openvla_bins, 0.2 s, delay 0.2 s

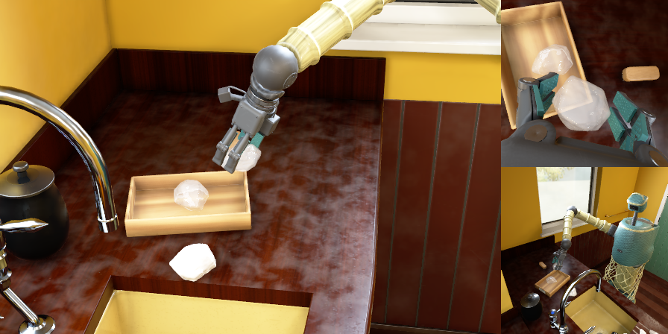R -29 -31 1536, -33 69 65, 49 -46 74, 92. Camera 857, -3 -86 -51

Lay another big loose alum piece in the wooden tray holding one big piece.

118 145 116 128 105 114 184
